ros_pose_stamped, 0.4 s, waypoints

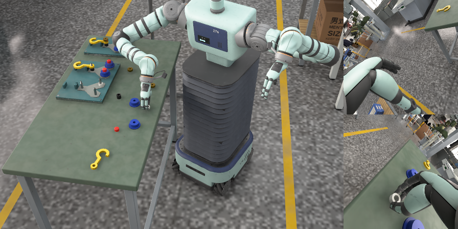R 494 -115 819, 0 0 -100, 94 33 0, 13, tips 13 24 104, 18 52 105, 3 49 105. L 392 428 1087, 0 0 -100, -100 0 0, 81, tips 13 10 103, 18 -89 104, 3 -89 105. Base. Camera 1575 824 2022, -60 -44 -66, -58 82 -2
right_pose: {position: {x: 0.4939, y: -0.1151, z: 0.8185}, orientation: {x: 0.577, y: 0.817, z: 0.001, w: 0.001}}
right_gripper: {position: 0.0133}
right_thumb: {thumb_x: 0.0125, thumb_y: 0.0245, thumb_z: 0.1041}
right_index: {index_x: 0.0181, index_y: 0.0523, index_z: 0.1054}
right_middle: {middle_x: 0.0030, middle_y: 0.0485, middle_z: 0.1048}
left_pose: {position: {x: 0.3924, y: 0.4276, z: 1.0875}, orientation: {x: 0.707, y: -0.707, z: 0.000, w: 0.001}}
left_gripper: {position: 0.0806}
left_thumb: {thumb_x: 0.0127, thumb_y: 0.0103, thumb_z: 0.1033}
left_index: {index_x: 0.0178, index_y: -0.0890, index_z: 0.1043}
left_middle: {middle_x: 0.0035, middle_y: -0.0895, middle_z: 0.1053}
base: {forward: 0.0000, left: 0.0000, turn_left: 0.000}

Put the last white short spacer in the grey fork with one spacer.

right_pose: {position: {x: 0.5028, y: -0.1451, z: 0.8915}, orientation: {x: 0.577, y: 0.817, z: 0.001, w: 0.001}}
right_gripper: {position: 0.0000}
right_thumb: {thumb_x: 0.0135, thumb_y: 0.0340, thumb_z: 0.1022}
right_index: {index_x: 0.0175, index_y: 0.0444, index_z: 0.1031}
right_middle: {middle_x: 0.0032, middle_y: 0.0459, middle_z: 0.1038}
left_pose: {position: {x: 0.3921, y: 0.4280, z: 1.0875}, orientation: {x: 0.707, y: -0.707, z: 0.000, w: 0.001}}
base: {forward: -0.0001, left: -0.0001, turn_left: 0.000}
